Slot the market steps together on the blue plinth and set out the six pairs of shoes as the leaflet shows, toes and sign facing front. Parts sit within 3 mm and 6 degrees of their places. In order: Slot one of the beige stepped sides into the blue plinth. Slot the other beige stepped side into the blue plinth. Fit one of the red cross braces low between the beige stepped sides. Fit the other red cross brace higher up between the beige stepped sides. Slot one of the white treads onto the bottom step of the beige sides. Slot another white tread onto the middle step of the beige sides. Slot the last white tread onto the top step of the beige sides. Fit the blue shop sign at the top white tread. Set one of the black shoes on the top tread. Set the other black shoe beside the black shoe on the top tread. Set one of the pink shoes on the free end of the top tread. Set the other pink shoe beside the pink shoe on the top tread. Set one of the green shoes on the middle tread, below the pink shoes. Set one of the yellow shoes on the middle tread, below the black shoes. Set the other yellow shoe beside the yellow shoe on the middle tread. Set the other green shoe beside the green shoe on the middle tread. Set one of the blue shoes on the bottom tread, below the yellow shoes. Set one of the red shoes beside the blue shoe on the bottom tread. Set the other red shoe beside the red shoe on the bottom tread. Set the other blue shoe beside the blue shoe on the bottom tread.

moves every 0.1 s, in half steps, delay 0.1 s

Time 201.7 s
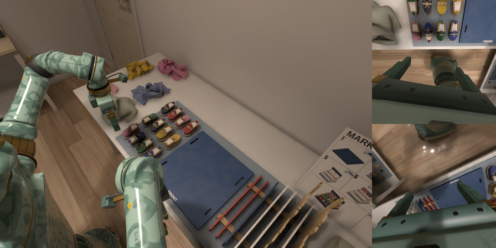C549 R477647294499600499454500589110e487594223 L430641377500600500547500412110e368603408

hold
R498492498 L498494498
R498480498e496486499 L498480498e492474494
R496462499502500498500e491470496 L495462497502500498500e487452489
R495448497e485456495 L495448497e484438485
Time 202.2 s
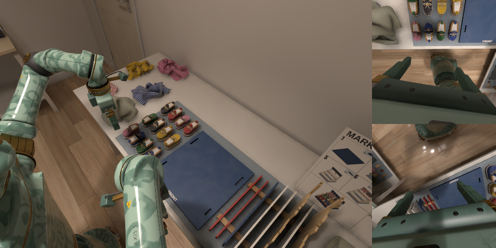C549 R477644294499600499454500589110e487593222 L430638377500600500547500412110e367601408

R495444497e483452498 L495442497e488438484
R500446500e483452498 L500444500e490438484
R502452500e484454500 L500450500e493444485
R500456498e485458499 L500456500e493450487
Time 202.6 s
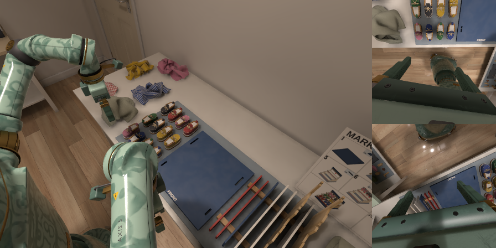C549 R476632293500600500454500589110e483583222 L429626377500600500547500412110e364587404

R500458500e486460501 L500458500e495454489
R500464500e488462501 L500464500e496456491
R500468500e490462500 L500466500e496456491
R500474500500500502500e490466502 L502474500500500500500e496458493
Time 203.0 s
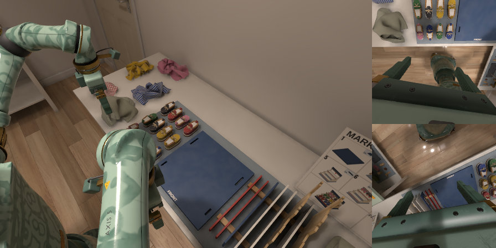C549 R476624293500600500454500589110e480575222 L430618377500600500547500412110e363577402

R502488502498500502500 L502488502498500502500e499472494
R502498502 L502498502e502492498
hold
hold
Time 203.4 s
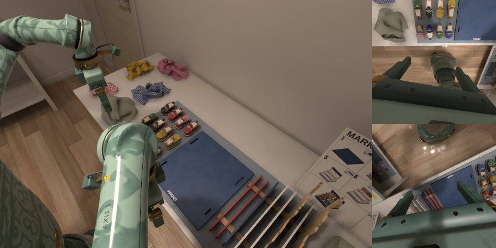C549 R477622294499600499454501589110e479570222 L430615377499600499547500412110e363571400

hold
hold
B501500501
B503499502
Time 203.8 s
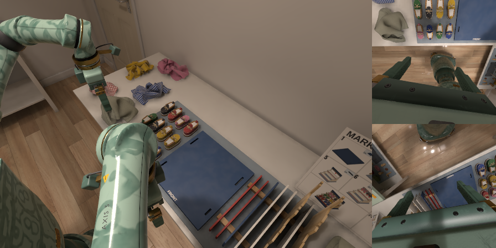C549 R477622294499600499454500589110e479570222 L430615377499600499547500412110e363571400

B505498503
B507496504
B510495505
B512495507
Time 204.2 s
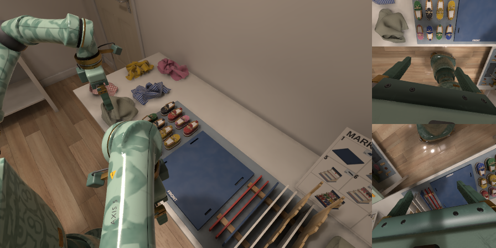C549 R479622295499600499453500588110e482570223 L432615378499600499548500412110e364571401

B514494508
B516493509
B518492510
B520491511
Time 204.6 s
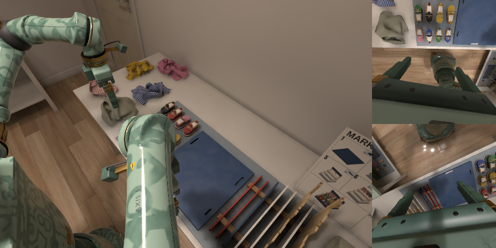C549 R485622298499600499451500587110e489570226 L436615380499600499550500413110e367571401

B521491512
B522490513
B523490513
B525489514
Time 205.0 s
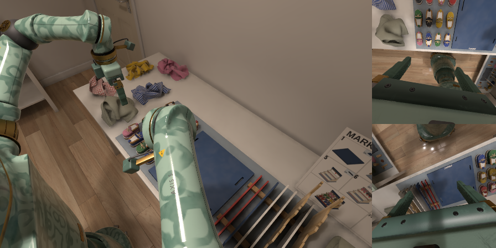C549 R494622304499600499448501585110e500570231 L441615383499600499553500415110e372571402

B526489514
B526489515
B526489515
B526489515
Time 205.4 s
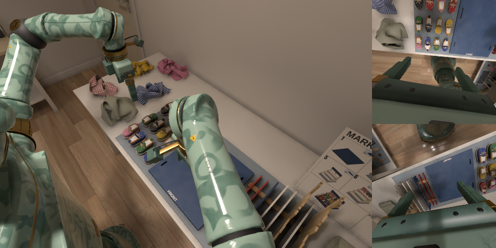C549 R504622310499600499444500583110e513570238 L449615387499600499556500417110e378571403

B526489515
B525489514
B525489514
B524489514
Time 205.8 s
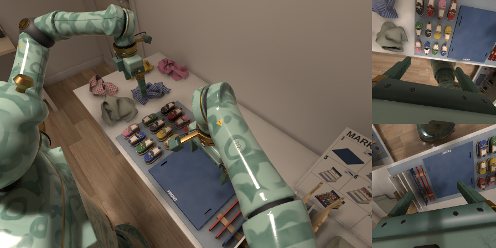C549 R514622317499600499441500580110e526570246 L455615392499600499560500420110e384571405

B524489513
B522490512
B521491512
B519492511
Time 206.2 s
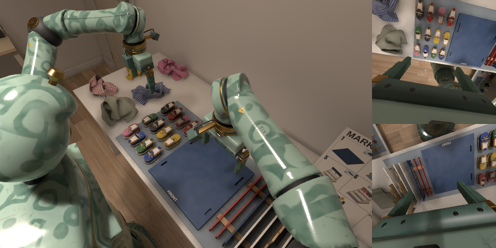C549 R523622324499600499437500578110e538570253 L461615396499600499563500422110e390571406

B518493510
B516493509
B514494508
B511495507
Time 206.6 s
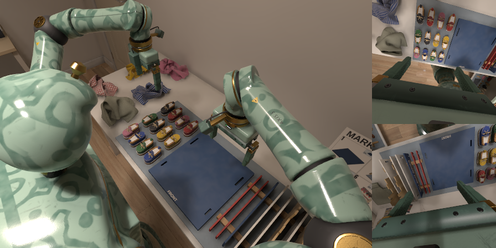C549 R529622329499600499435500576110e547570259 L465615400499600499565500424110e394571408

B509496505
B507496504
B505498503
hold
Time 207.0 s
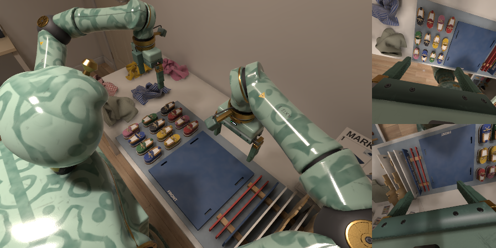C549 R532622332499600499434500575110e551570263 L467615401499600499566500425110e396571408

hold
hold
hold
hold
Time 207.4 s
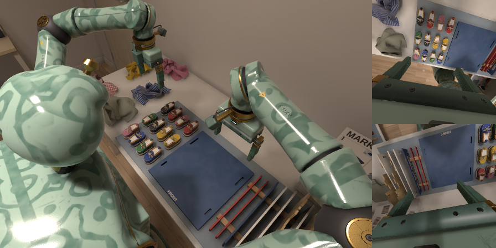C549 R532621332500600499434500575110e552570263 L467615402499600499567500425110e396571409

hold
hold
R505492495500510500460 L490520500
R512486491500524500460 L482544504
R523498484500542500460 L473570506
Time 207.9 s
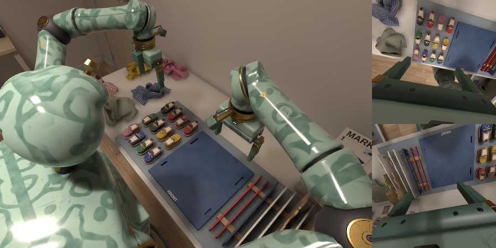C549 R533621332499600499436500577102e552570263 L466617402499600500567500425110e396572409

R534514478500558500460 L467582508
R543526472500574500460 L472570504
R548528468500586500500 L482546502
R550530466500588500500 L490522500
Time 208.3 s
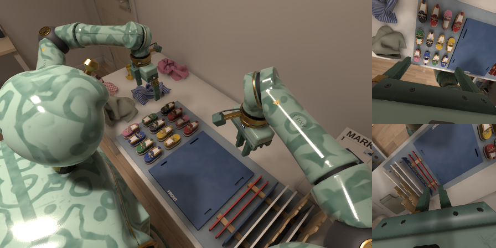C549 R540623328499600499472501596022e554572257 L460632403499600499566500425110e389582412

R550530466500590498500
R550532466500590498500
R552530468500590498500 L500498500
R552532468500590500500
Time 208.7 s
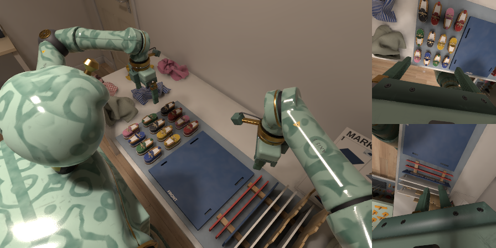C549 R550630321499600499537501593022e557578249 L459635403499600499567500425110e388584412

R550532466500590500500 L500498500
R550532466500590500500
R550530468500588498500
R548530468500588498500
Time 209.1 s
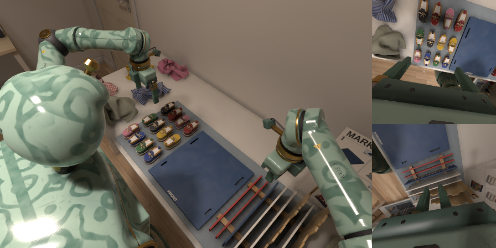C549 R561637314499600500587501550022e559585242 L459635403499600499567500425110e388584412

R548530468500590498500
R550530466502590500500
R550530466502588500500
R550530468500588498500
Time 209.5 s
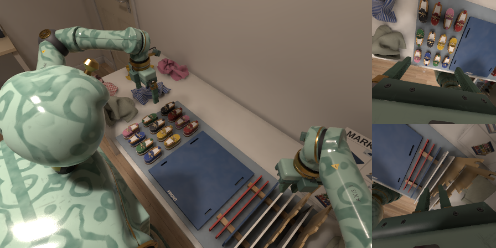C549 R572644307499600500599501487022e560591236 L459635404499600499567500425110e388584412

R547528471500582498500
R537530475500568500500
R528534479500552500500
R514536489500528500500
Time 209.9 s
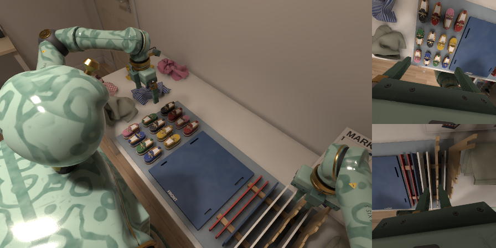C549 R581650301499600500575500434022e560596232 L459635404499600499567500425110e388584412

R505532497500510498500
R500520500
R498506500
hold
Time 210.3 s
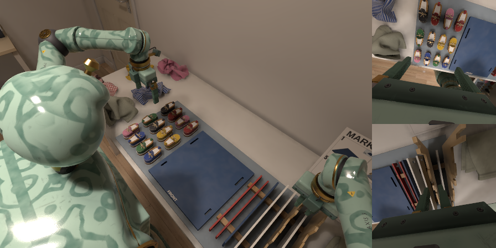C549 R584657300500600500565500424022e560599232 L459635403499600499567500425110e388584412

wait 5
R500498498
hold
hold
hold
R498516500500500502500
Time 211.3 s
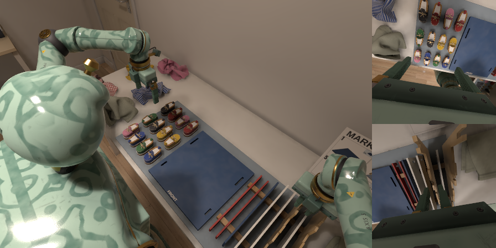C549 R583657299500600500566500425022e560599231 L459635403499600499567500425110e388584412

R496534501
R496544501
R498544500
R500538498
